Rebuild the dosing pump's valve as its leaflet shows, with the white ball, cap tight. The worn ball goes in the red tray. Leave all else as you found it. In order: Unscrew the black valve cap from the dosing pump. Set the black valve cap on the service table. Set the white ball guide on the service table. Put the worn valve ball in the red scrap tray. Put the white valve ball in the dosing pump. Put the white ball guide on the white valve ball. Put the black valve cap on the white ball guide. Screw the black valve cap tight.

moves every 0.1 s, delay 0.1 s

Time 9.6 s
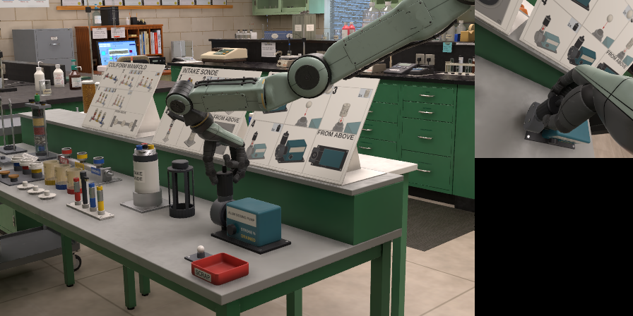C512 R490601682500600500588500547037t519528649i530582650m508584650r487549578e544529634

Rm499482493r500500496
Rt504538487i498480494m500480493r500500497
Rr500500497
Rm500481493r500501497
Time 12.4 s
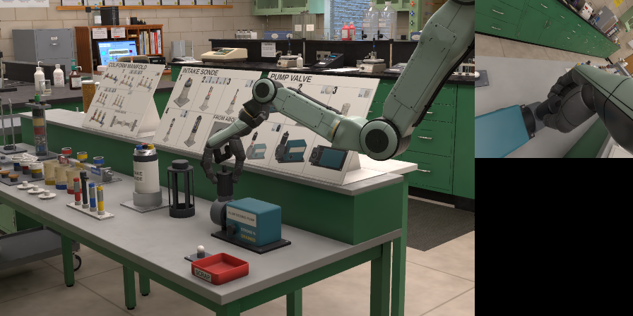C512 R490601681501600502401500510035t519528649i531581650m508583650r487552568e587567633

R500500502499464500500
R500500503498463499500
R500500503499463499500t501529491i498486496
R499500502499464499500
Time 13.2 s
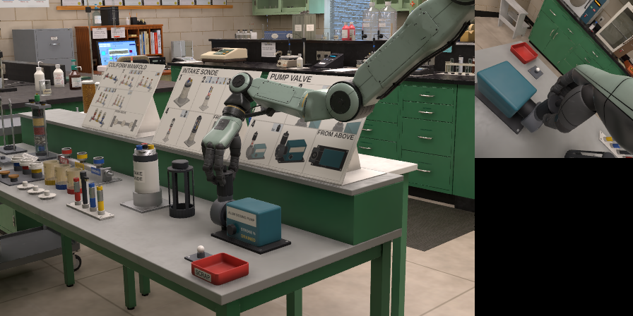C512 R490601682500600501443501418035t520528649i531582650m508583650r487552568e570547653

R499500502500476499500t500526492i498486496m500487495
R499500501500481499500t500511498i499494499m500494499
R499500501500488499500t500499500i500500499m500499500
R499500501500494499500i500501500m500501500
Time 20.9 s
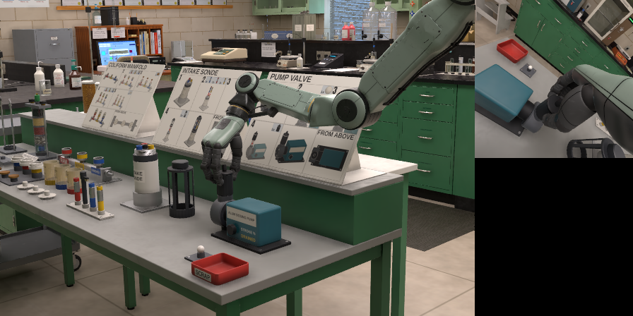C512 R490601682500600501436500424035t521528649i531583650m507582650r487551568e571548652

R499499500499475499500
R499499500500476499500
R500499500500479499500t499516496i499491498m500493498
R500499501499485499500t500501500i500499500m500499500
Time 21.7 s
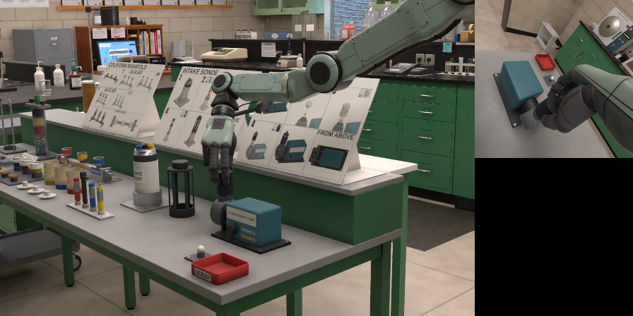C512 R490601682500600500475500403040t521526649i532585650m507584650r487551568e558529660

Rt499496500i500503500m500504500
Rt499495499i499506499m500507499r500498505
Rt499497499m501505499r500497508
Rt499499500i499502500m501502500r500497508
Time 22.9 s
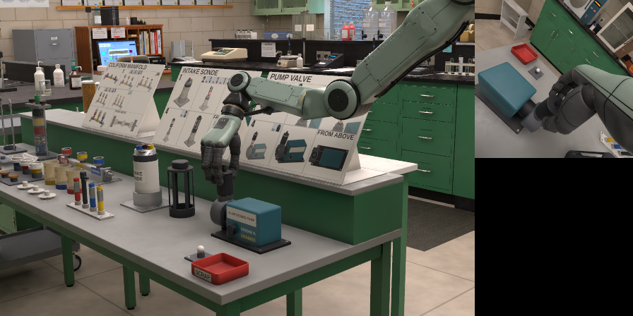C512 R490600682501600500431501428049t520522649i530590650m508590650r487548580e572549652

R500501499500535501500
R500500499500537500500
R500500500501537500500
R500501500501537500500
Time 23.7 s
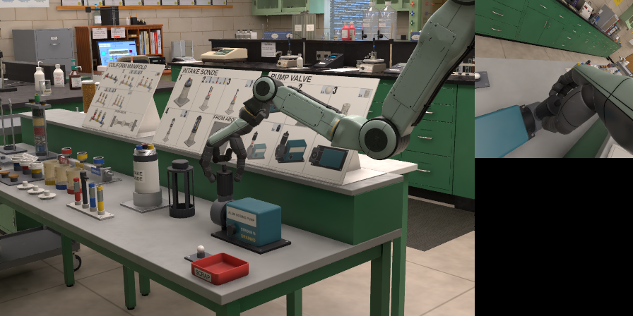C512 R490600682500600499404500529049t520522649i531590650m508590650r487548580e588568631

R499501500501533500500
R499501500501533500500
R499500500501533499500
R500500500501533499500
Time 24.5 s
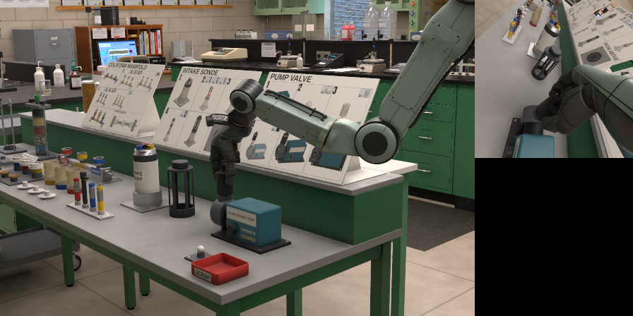C512 R490601682499600499479500598049t520522649i531590650m508590650r487548580e579566623

R499500500500538498500
R499500499500539499500
R500500500500538498500
R500499500500536498500
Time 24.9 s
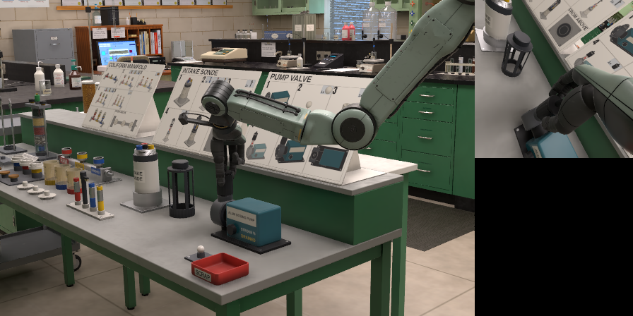C512 R490601682499600500537500593049t520522649i531590650m508590650r487548580e564555625

R500499500500533499500
R500499500500528499500
R500499500499525499500
R500499500499524499500
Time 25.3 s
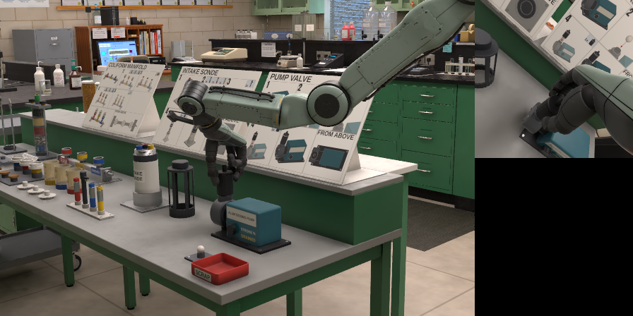C512 R490601682500600500574500567049t520522649i531590650m508590650r487548580e552542630

R500499500500521499500t500504500i500496500m500496500
R500499500500515500500t500507500i500493500m500493500
R500499500499509500500t500510500i500494500m500495500
Rt500505500i500494500m500494500
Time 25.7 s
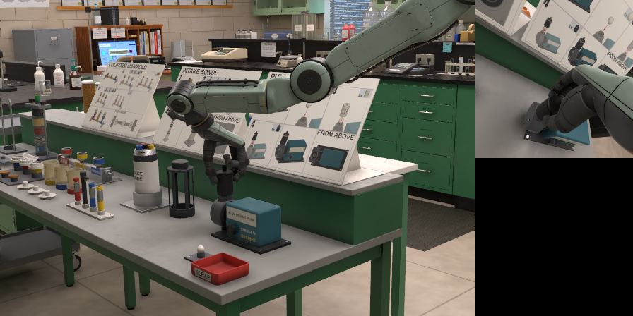C512 R490601682500600500588500548040t520526649i531585650m508585650r487548580e545532633

R501499500500498500500t500505499i500497499m500497499
R501499500500493500500t502519495i499490497m499489496r500500497
R500500500500487500500t503534489i498484495m499484493r500500496
R500500500500480500500t503539486i498481495m499482493
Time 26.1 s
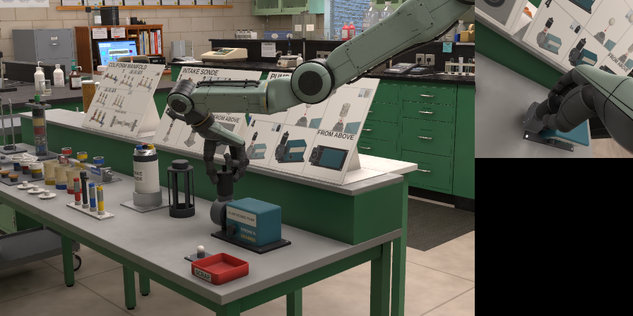C512 R490601682500600500585500553037t520527649i531583650m508583650r487548578e546533633

R500499500500475500500t503539486i498480495m500481493r500500496
R501499500500474500500
R501499500500472500500r500500497
R500499500500467501500t502536487i497482494m499482493r500501497
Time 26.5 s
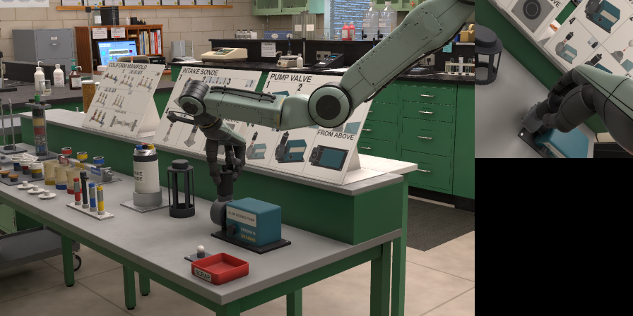C512 R490601682501600499554500584035t520529649i531582650m509583650r487548573e558550627

R500499500500464501500t502532489i497484495m499484494r500501497
R501499500500463500500t502529491i498485496m499485495r500501497
R501499500500462500500i498486496r500501497
R501499500500461501500
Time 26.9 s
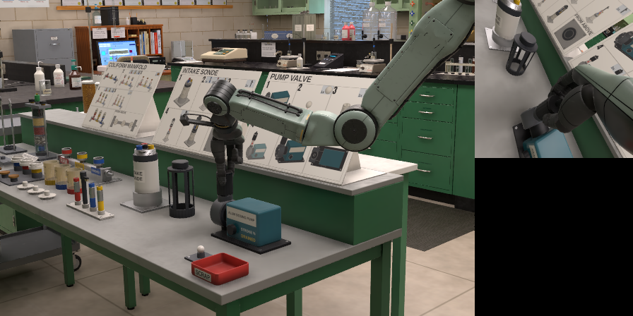C512 R490601682501600500499500600036t520528649i531582650m508583650r487550569e573562623

R501499500500462501500t501529491m500486495r500501498
R501499500500464501500
R500499501499465501500
R500499501499465500500t501531491i498484496m499484495r500501500
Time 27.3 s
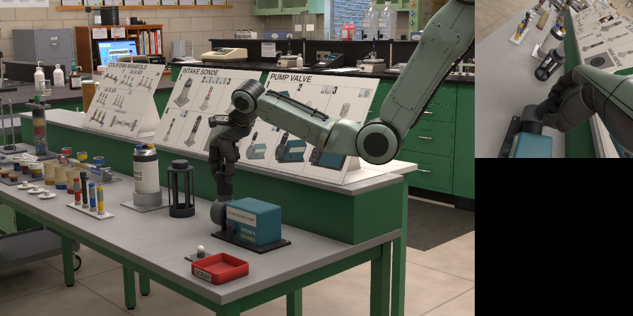C512 R490601682501600500446500584036t520528649i530583650m508583650r487551568e585568624

R500499500499466500500
R500499500499467501500
R501499501499467501500
R501499501499467500500
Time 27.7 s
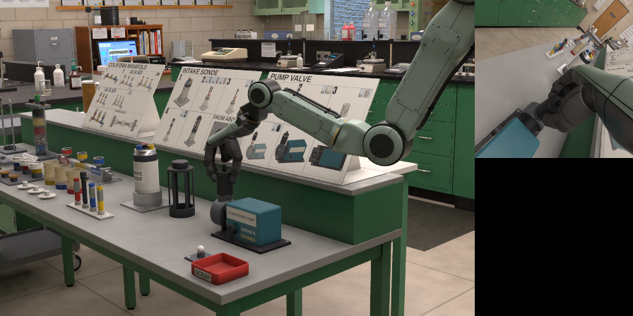C512 R490601682501600501414500551036t520528649i530583650m507583650r487551568e588569627

R500499501499467500500
R500499501499467500500t500529491i499485496m500486494
R500499501498466500500
R500499501498464499500
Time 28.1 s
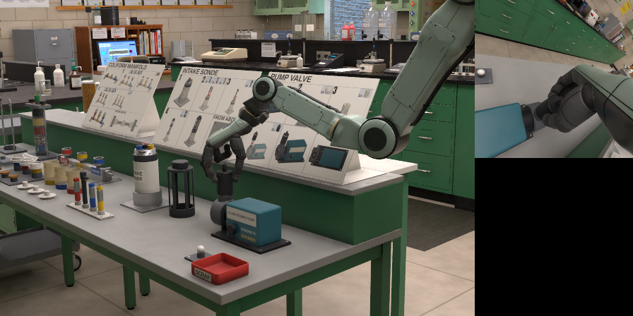C512 R490601682500600501400500496036t520528649i531582650m508583650r487551568e586565636

R500499501499463499500
R500499500499463500500
R500499501498463500500t501531491m500485495
R500499501498463499500
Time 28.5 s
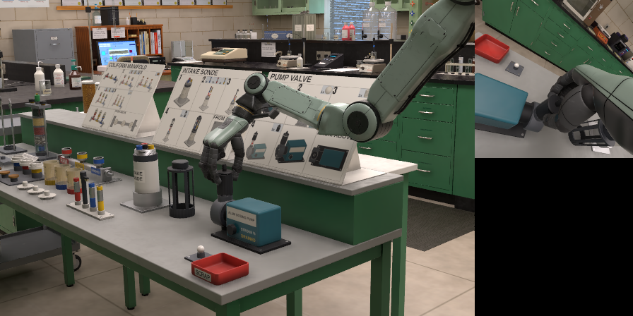C512 R490601682499600501415500448036t520528649i531582650m508583650r487551568e579558645

R500499500499467499500
R500499500499472499500
R500499500499475499500
R500499500500477499500
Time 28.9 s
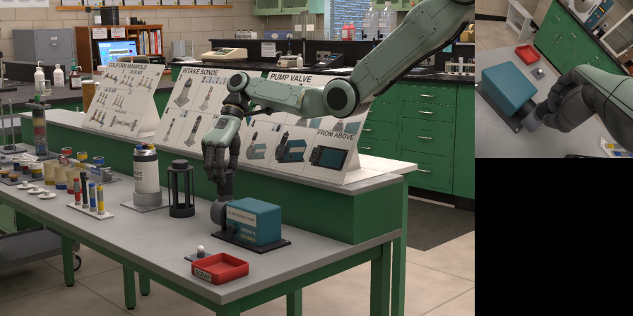C512 R490601682499600500452500412036t520528649i531582650m508584650r487551568e566541656

R499499500500480499500t500517496i499492498m500491497
R500499500500485499500t500502500i500499500m500499500
R500499500500491499500t500499500i500501500m500501500
hold
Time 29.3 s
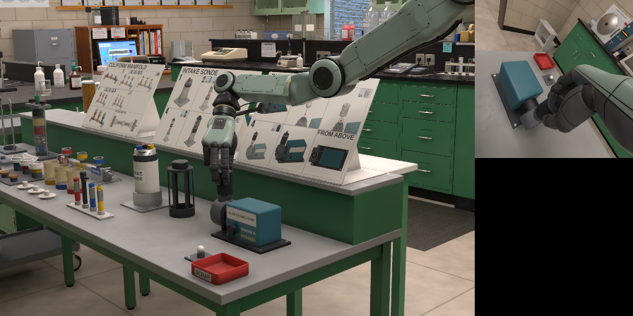C512 R490600682500600501474500403039t520527649i532584650m509585650r487551568e559531659

Rt499500500i500501500m500501500
Rt499500500
Rt499496500i500504500m500504500
Rt499494499i499506499m500506499r500498505
Rt499496500i499505500r500497508
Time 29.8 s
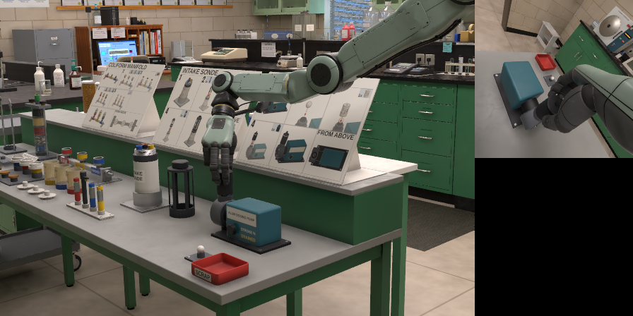C512 R490600682500600500474500403047t520523649i532588650m509589650r487551569e559530659

Rt500499500i499502500m500501500r500497508
R500500500499502500500t500501500r500499507
R500499500499506500500
R500500500500512500500t500501500
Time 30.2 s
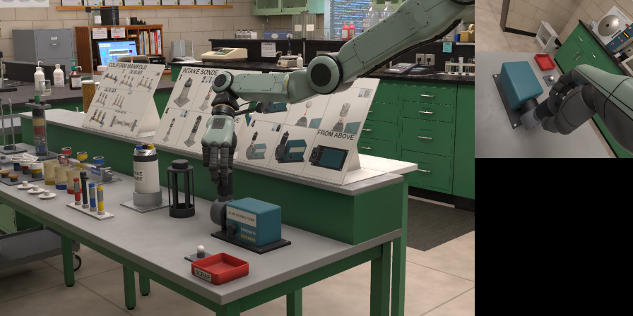C512 R490600682500600500470500405049t519522649i531590650m509590650r487548578e560532659

R501500500500520500500r500500501
R501500500500524500500r500500501
R501500500500525500500
R500501500500528500500
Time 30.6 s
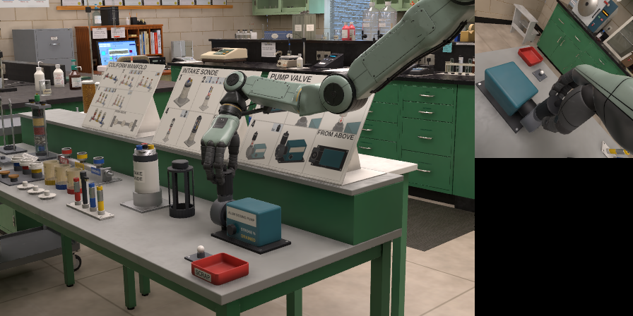C512 R490600682501600500440500420049t519522649i531590650m509590650r487548580e569546654

R500501499500532500500
R500501499500535500500
R500500500500537501500
R501500500501538500500
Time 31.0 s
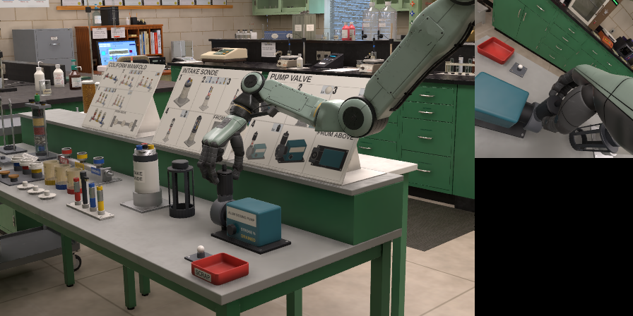C512 R490600682500600499408500462049t519522649i531590650m509590650r487548580e580559644

R501501499501537500500
R499501499501535500500
R499500500501534500500
R500500500501534500500
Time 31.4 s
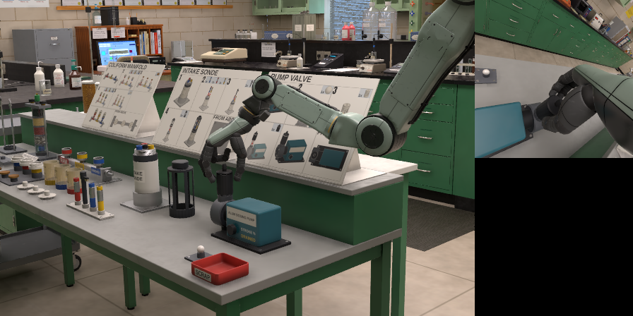C512 R490600682500600499401500516049t519522649i531590650m509590650r487548580e587567634

R500501500501534500500
R500501500501533500500
R500501499501533499500
R499500500500534499500
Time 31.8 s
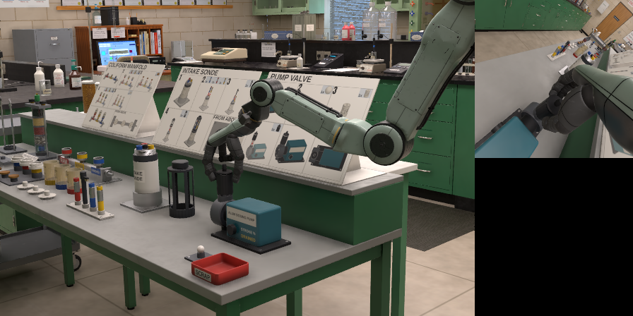C512 R490600682500600499423500563049t519522649i531590650m509590650r487548580e588569626

R499500500501534499500
R499500500501534499500
R499500500501535499500
R500501500500536498500
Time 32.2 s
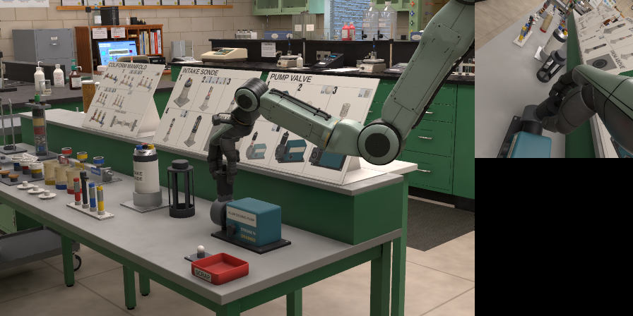C512 R490600682499600499466500594049t519522649i531590650m509590650r487548580e581567623

R500501499500537498500
R499500500500539499500
R499499500500539499500
R500499500500537498500
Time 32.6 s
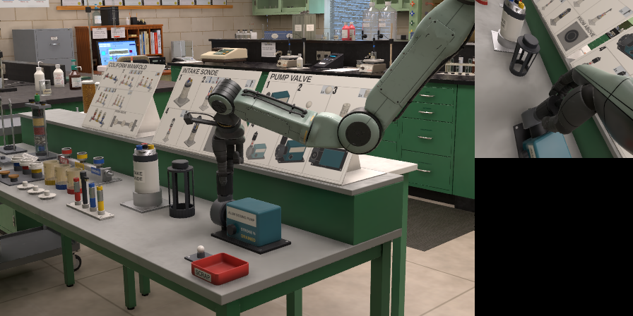C512 R490600682498600499517501599049t519522649i531590650m509590650r487548580e572561624

R500499499500535498500
R500499500500532498500
R500499500500528498500
R500499500499526499500
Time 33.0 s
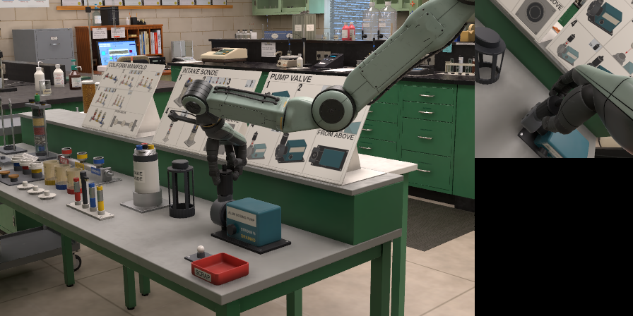C512 R490600682500600500568500574049t519522649i531590650m509590650r487548580e554545629

R500500500499525500500
R500499500500520500500t500504500i500497500m500496500
R500499500500514500500t500507500i500493500m500493500
R500499500499508500500t500510500i500490500m500490500
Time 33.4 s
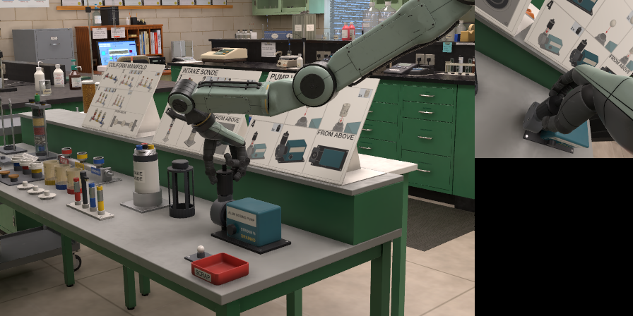C512 R490600682500600500587500549042t519525649i531587650m509587650r487548580e545532634

Rt500505500i500495500m500495500
R500499500500498500500t501506498m499497498
R500500500500493500500t502521494i499491497m499491496r500500497
R500500500500486500500t504535488i498484495m499485493r500500496
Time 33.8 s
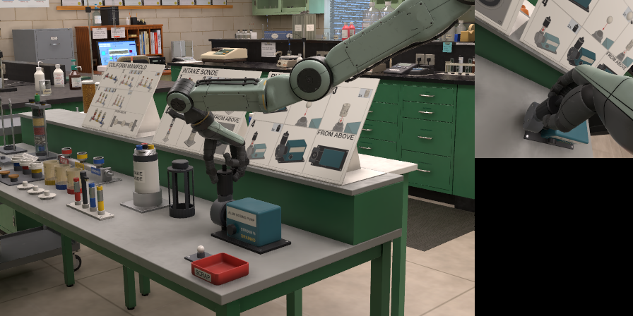C512 R490600682500600500586500551037t520528649i531584650m508584650r487548579e546533633

R500499500500479500500t503538487i498482495m499482494
R501499500500475500500t503538487i498481495m500482494r500500496
R501499500500474500500
R500499500500471500500m500482493r500500497
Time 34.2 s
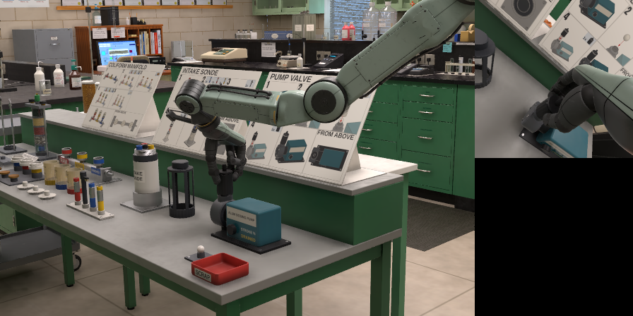C512 R490600682501600499566500575035t520529648i532583650m508583650r487548575e553543629

R500499500501467501500t503536487i497483495m499483493r500501497
R500499500501464501500t503534489m499484494r500501497
R500499501500462500500t503533489i497484495r500501497
R500499501500461500500t502532490i498484496r500501497
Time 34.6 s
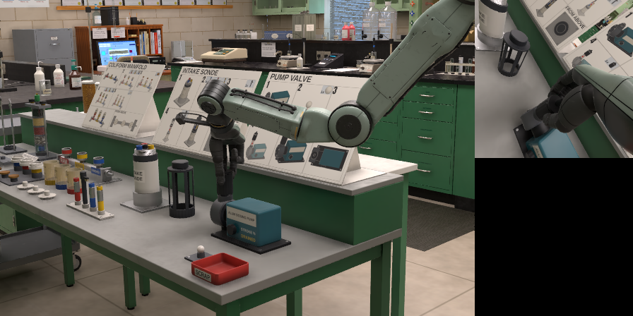C512 R490600682501600499512501599035t520529648i531583650m507583650r487550570e570560624

R500499500500462501500t502532490i498485496m500485495
R500499500500463501500t502531490m500486495r500501498
R500499501500464501500
R500499501500464501500t502530491r500501499
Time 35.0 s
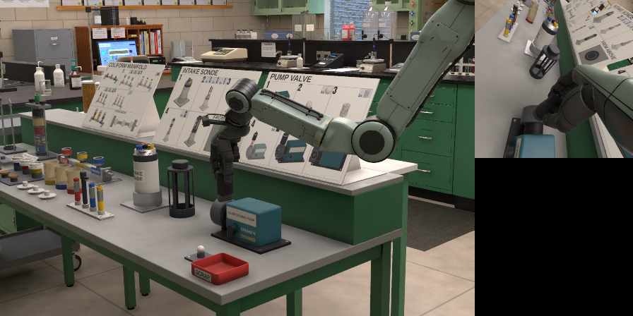C512 R490600682501600500456500590035t520529648i531583650m507583650r487551568e582567624

R500499501499465501500t501530491
R500499501499466501500
R500499500499467501500i498486496
R500499500499466500500
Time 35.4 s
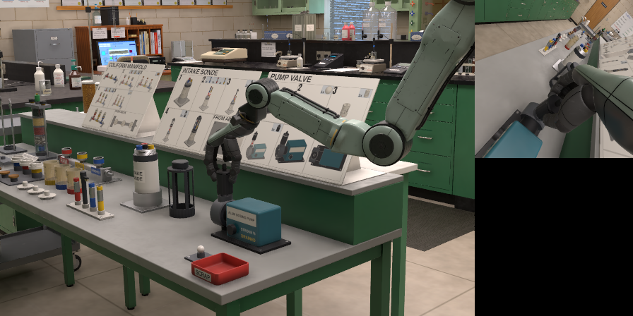C512 R490600682501600500417500555035t520529649i531583650m507583650r487551567e588569627

R500499501499466500500
R500499501499466501500
R500499500499465501500
R499499500499464500500
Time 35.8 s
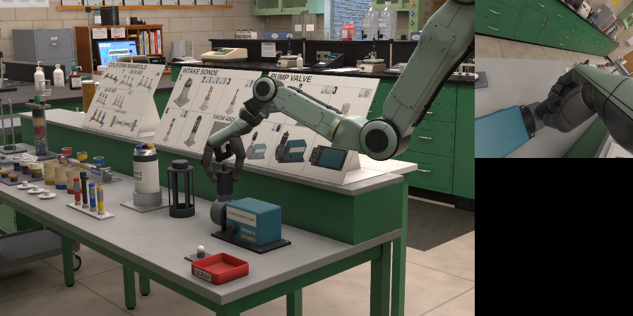C512 R490600682500600501400500505035t520529649i531583650m507583650r487551567e587566635

R499499500499463499500t501531490i498485496
R499499500499463500500
R499499500499463500500
R500499500498464499500
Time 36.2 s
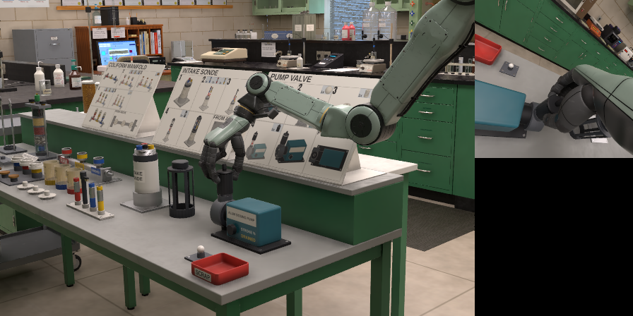C512 R490600682500600501413500451035t520529648i531583650m507582650r487551567e578557646

R499499500498465499500
R499499500499468499500
R500499500499472499500
R500499499499475499500
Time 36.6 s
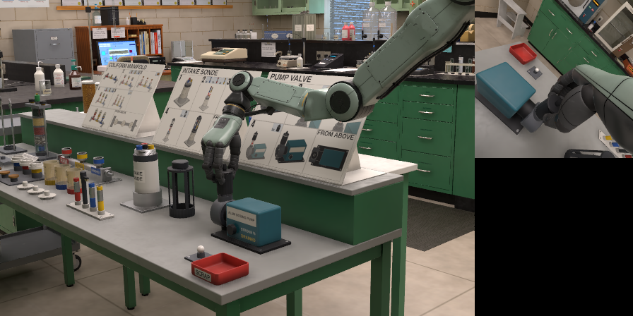C512 R490600682500600500447500415035t520529648i531583650m507583650r487551567e567543655

R499499499500476499500t500527492i498486496m501488495
R499499500500480499500t500511498i499494499m500495499
R500499499499487499500t499500500i500501500m499500500
R500499499499493499500t500499500m499500500
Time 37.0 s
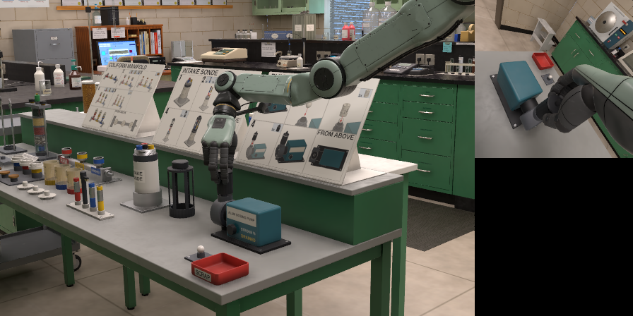C512 R490600682500600500473500404037t521528649i531584650m507583650r487551567e559531659

Rm500501500
Rt499500500i500501500
Rt499498500i500502500m500502500
Rt499494500i500506500m500506500r500499502
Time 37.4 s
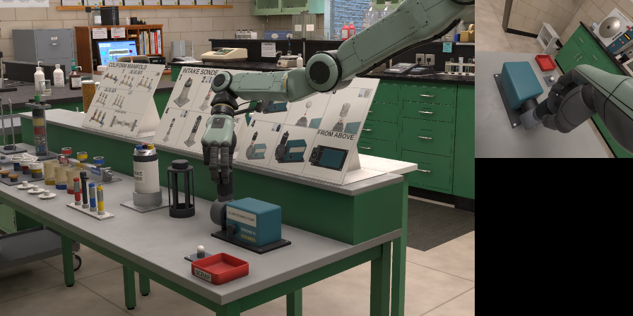C512 R490600682500600500475500403041t520526649i531586650m507585650r487551567e558529660

Rm501506500r500499506
Rt499497500i500502500m501504500r500498509
R501500500500502500500m501501500r500498508
R501500500500507500500t500501500r500499506
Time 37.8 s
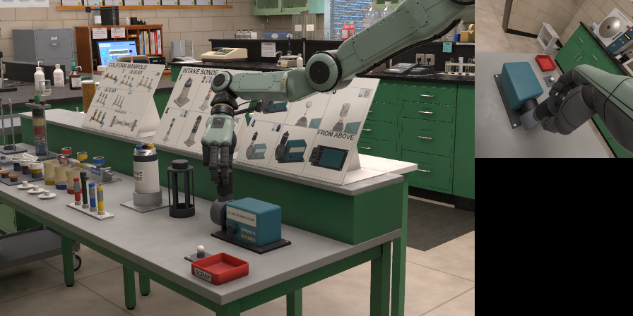C512 R490600682500600500474500403050t519521649i531590650m508590650r487549576e559530660

R500500500500513500500
R500500500501520500500r500500502
R501500500500525500500
R501500500500526501500
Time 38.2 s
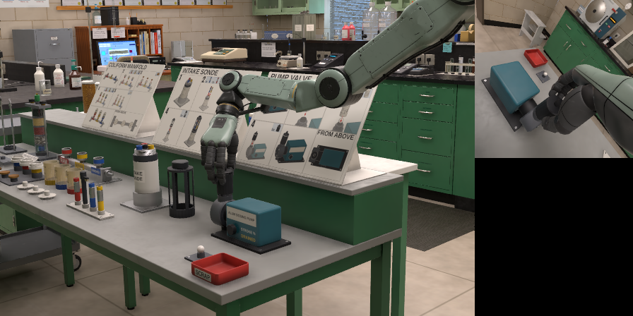C512 R490600682501600500448500415049t520522649i531590650m508590650r487549579e567543655

R500500500500529501500
R500501499500533500500
R500501500500536500500
R500501500500537500500
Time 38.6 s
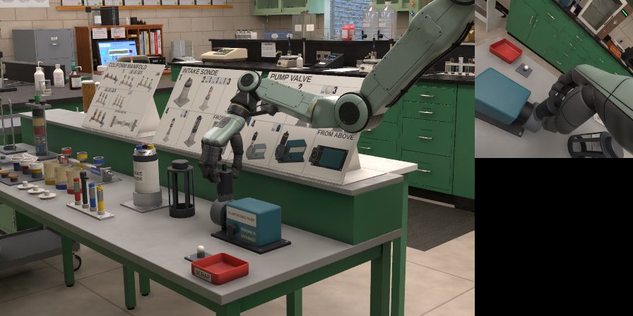C512 R490600682500600500413500450049t520522649i531590650m508590650r487549579e578556646

R500500499500537500500
R500500499501537500500
R500501500501535500500
R500501500501534500500
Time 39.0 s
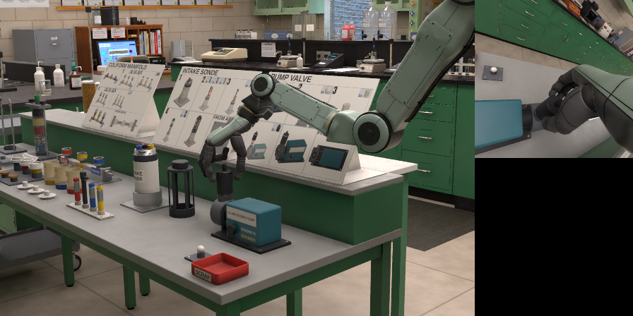C512 R490600682500600499400500505049t520522649i531590650m508590650r487549579e586566636

R500501500501534500500
R500500500501534500500
R500500500501534500500
R499501499501533499500
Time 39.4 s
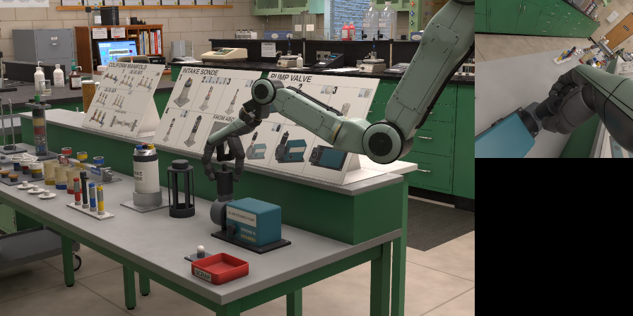C512 R490600682500600499416500555049t520522649i531590650m508590650r487549579e588569628

R499500499501533499500
R499500500501534499500
R499500500501535499500
R499500500501536499500
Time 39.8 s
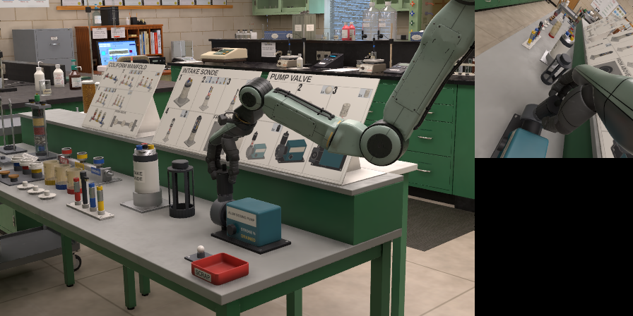C512 R490600682499600499455500589049t520522649i531590650m508590650r487549579e583568624

R499501500500536499500
R500500500500537499500
R500500500500538498500
R499500500500538498500
